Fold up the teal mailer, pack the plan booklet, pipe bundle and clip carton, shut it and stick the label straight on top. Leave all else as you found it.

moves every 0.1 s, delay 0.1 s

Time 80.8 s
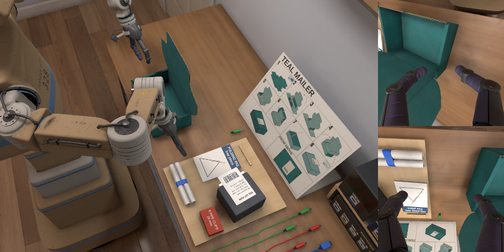C557 R486766408524597510463500593121t500431646i500568647e461678353 L451760497530587462445548568051t500534646i500467647e386691551

R524499485501500498500 L488492508484494498500
R524500486 L488492507484494498500
R524501487500501498500 L489492507484494497500
R525501486 L489493508484494497500
R526500487501500498500 L489493507484494497500
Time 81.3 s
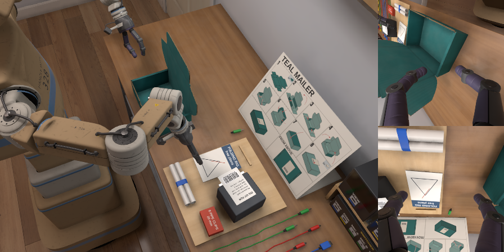C557 R498767401526596510464500593121t500431646i500568647e459680348 L447756501539574445442566547051t500534646i500467647e369698562

R526500487501500498500 L489492507484494497500
R525500487 L489492507484494497500
R523500488500500498500 L489493507484494498500
R514500492 L489493507484493497500
R504499497 L489492506484493497500
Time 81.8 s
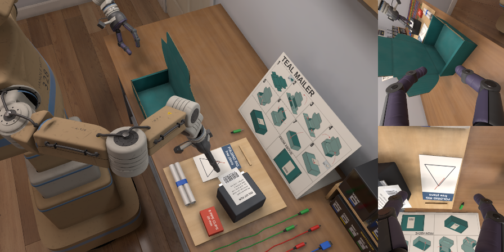C557 R513768394528595511464500593121t500431646i500568647e459682347 L441752505550552431441579517051t500534646i500467647e353705567

L489492506484494497500
L489493506484494497500
L489493506484494497500
L489492506484494497500
L490493506484494497500
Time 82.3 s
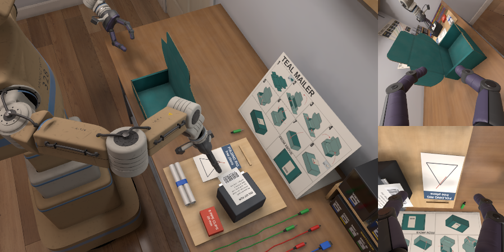C557 R513768393529595511464500593121t500431646i500568647e459682347 L436748508560528426445582487051t500534646i500467647e339710568

L490493505485494497500
L493496503491496498500
L497498501496498499500
hold
hold
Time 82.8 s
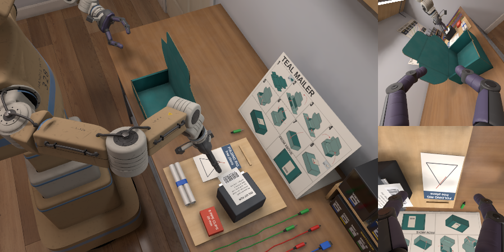C557 R513768393529595511464500593121t500431646i500568647e459682348 L433746510567514427449580469051t500534646i500467647e332712568

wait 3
R499499499
hold
hold
R499498499
hold
R501508500500501500500
R506526501500503500500
R509537502500503500500
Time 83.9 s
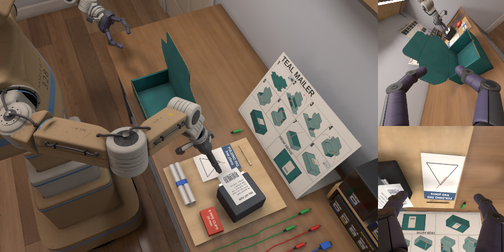C557 R513768393529595511464500593121t500431646i500568647e460683348 L433746510567514427449580469051t500534646i500467647e332712568

R510538503
R509533503
R508527502t500499500
R505518501
R501508501
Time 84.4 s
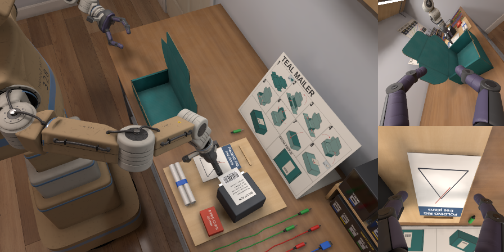C557 R518786395529595510467500594120t500432646i500568647e462694357 L433746510567514427449580469051t500534646i500467647e332712568

hold
hold
hold
Rt500512500i500488500
hold
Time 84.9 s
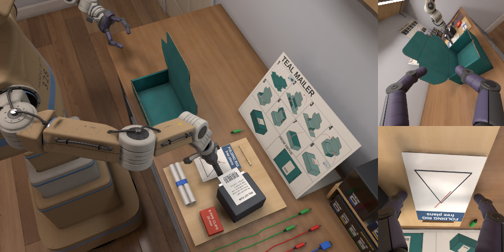C557 R519790395529595510467500594120t500431646i500568647e462696358 L433746510567514427449580469051t500534646i500467647e332712568

Rt500507500i500499500
Rt500508502i500488502
Rt500522502i500465500
Rt500537498i500444492
Rt500538497i500445491
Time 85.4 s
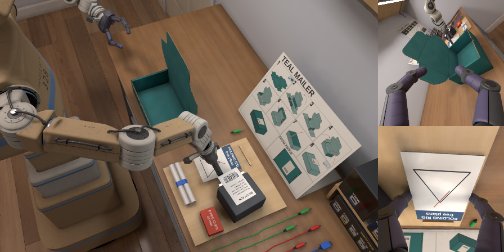C557 R519790395529595510467500594099t500441647i500557648e462696358 L433746510567514427449580469051t500534646i500467647e332712568

Rt500540495i500443488
Rt500538496i500443489
Rt500536496i500446490
Rt500532498i500450493
Rt500528499i500456495
Rt500525500i500461497
R496488498t500521500i500466498
R490469496t500520500i500468499
R485455495t500519500i500469499
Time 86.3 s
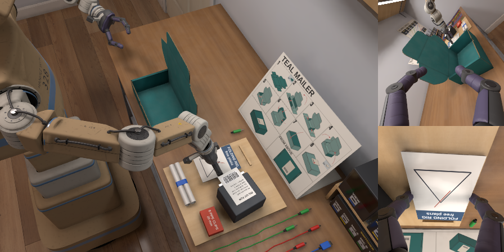C557 R519788395529595510467500594099t500442647i500558648e462695357 L433746510567514427449580469051t500534646i500467647e332712568

R481450495500498500500e495470478
R474460499500491501500t500521500i500468498e493474481
R465475506499482501500t500522500i500466498
R460487510498475501500
R457494512498472502500i500467499
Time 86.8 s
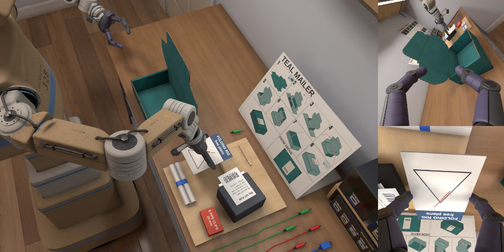C557 R509769394529595513459500591099t500442646i500557647e458682344 L433746510567514427449580469051t500534646i500467647e332712568

R458497513499472502500t500520501i500469499
R459498514499472501500
R462498518499472501500i500470499
R466498523498472502500i500471499
R471498529498472502500
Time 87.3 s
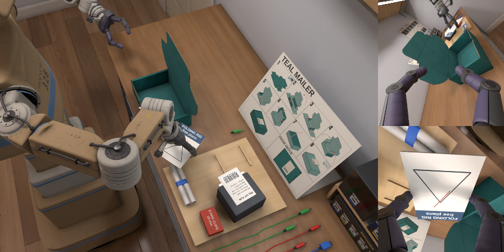C557 R488767401519596522420502560099t500442646i500557647e456681340 L433746510566514427449580469051t500534646i500467647e332713568

R476498535499471501500t500520501i500472500e510494529
R478499539499472501500
R480498541499473501500
R480499545499473501500
R481499550499476501500
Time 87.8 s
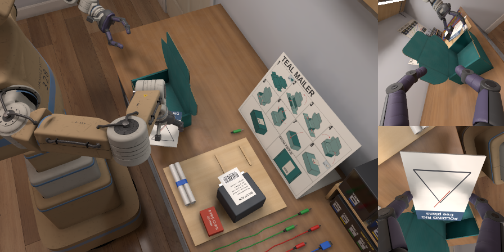C557 R474767419505597525401502513099t500442646i500557647e461678355 L433746510567514427449580469051t500534646i500467647e332712568

R481500553499479500500
R483500554499481500500
R487501554500483500500e492500560
R492503554500487500500
R499510547500492500500
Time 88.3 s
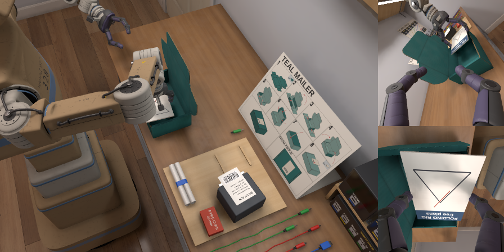C557 R464768450493597521405500469099t500442646i500557647e461678385 L433746510567514427449580469051t500534646i500467647e332712568

R504523537
R506534521
R504541508
R503538499
R501531497
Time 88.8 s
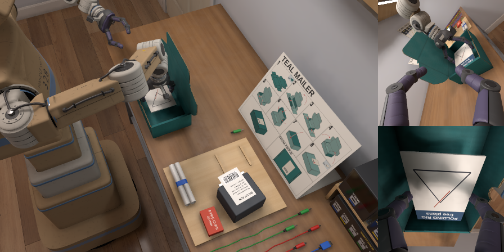C557 R465780467490597520408499462099t500442646i500557647e454689405 L433746510567514427449580469051t500534646i500467647e332712568

R500519498
R500508498501500499500
hold
hold
Rt500515501i500478501
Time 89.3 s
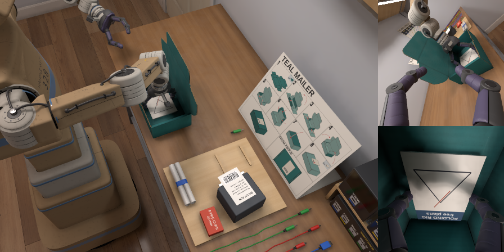C557 R465791467491597521408500462099t500442647i500557647e453695406 L433746510567514427449580469051t500534646i500467647e332712568

Rt500505501i500493501
Rt500499500i500501500
Rt500497500i500503500
Rt500497500i500504500
hold
hold
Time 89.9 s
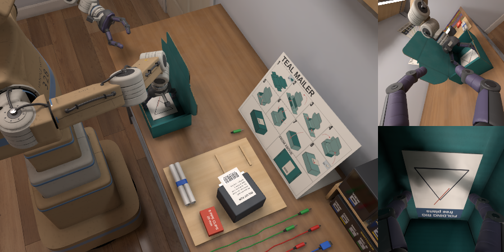C557 R466791467491597521408500462106t500438646i500560647e453695406 L433746510567514427449580469051t500534646i500467647e332713568

Ri500503500
hold
Ri500503500
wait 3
R499477497t500512500i500490500
R499455496i500490499
R500445490i500490499
R500449481t500504499i500490499
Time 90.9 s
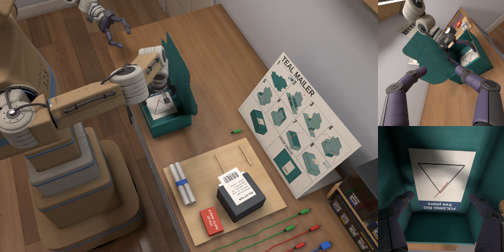C557 R466785466491597521408500462098t500444647i500558647e455690404 L433746510567514427449580469051t500534646i500467647e332712568

R501464462499500500500t500503500i500488500e513472463
R502481444t500504500i500487500e513480451
R505489435t500507500i500490500
R507492435499501501500t500508500i500495500
R512494435498501501500t500508500i500497500
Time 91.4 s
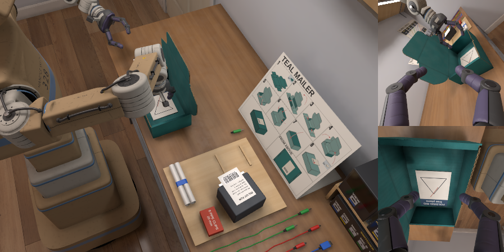C557 R467767446493597521407501462070t500454646i500540646e461676381 L433746510566514427449580469051t500534646i500467647e332713568

R517496438t500498500
R520498439498500500500t500505499i500485498
R522499438t500504500i500499500
R522500438t500512499i500488498e490497462
R521501440498500500500t500501500i500506501e490498467
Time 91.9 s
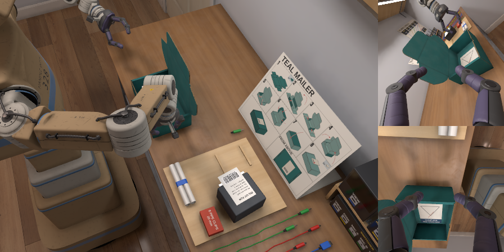C557 R475765416493598519407501463055t500460646i500531646e460675354 L433746510567514427449580469051t500534646i500467647e332712568

R520502440
R519503439
R518504440498501499500e490510476 L499499499
R518503444e491509480
R511501464e495505489
